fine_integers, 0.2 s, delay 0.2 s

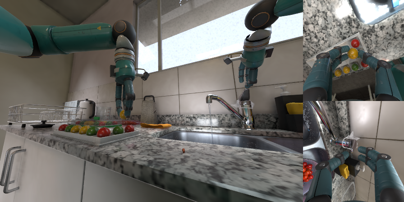R 717 -111 373, 82 0 -57, 57 -1 82, 21, tips 0 -20 145, 12 19 147, -12 19 147. L 392 256 242, 12 4 -99, -52 -85 -9, 20, tips 0 19 145, 12 -17 146, -12 -19 147. Base. Head 29 -9. Camera 165 41 227, 86 48 15, 49 -87 0
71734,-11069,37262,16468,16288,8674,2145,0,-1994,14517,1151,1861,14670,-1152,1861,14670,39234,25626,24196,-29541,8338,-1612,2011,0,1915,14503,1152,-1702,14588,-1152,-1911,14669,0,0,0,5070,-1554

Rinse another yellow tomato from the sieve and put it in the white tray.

71757,-11082,37240,16473,16284,8665,2175,0,-1964,14516,1151,1827,14629,-1152,1827,14629,36492,29264,22840,-29637,10416,-50,550,0,1515,14403,1152,-1525,14543,-1152,-1335,14486,0,-3,0,5071,-1554
